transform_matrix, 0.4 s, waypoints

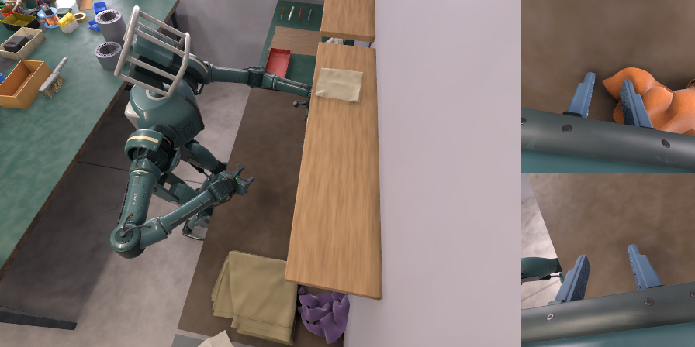R 371 -172 961, 26 72 -64, 94 -34 0, 50. L 614 302 796, 2 3 -100, 17 99 3, 34. Base. Camera 531 -738 1929, -9 52 -85, 99 17 0
right matrix: 0.218 0.940 0.262 0.371 0.603 -0.341 0.721 -0.172 0.767 0.001 -0.641 0.961; gripper: 0.050
left matrix: -0.985 0.170 0.017 0.614 0.170 0.985 0.027 0.302 -0.012 0.029 -1.000 0.796; gripper: 0.034
base: 0.000 0.000 0.000

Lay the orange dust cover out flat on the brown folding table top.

left matrix: -0.985 0.170 0.017 0.614 0.170 0.985 0.027 0.302 -0.012 0.029 -1.000 0.790
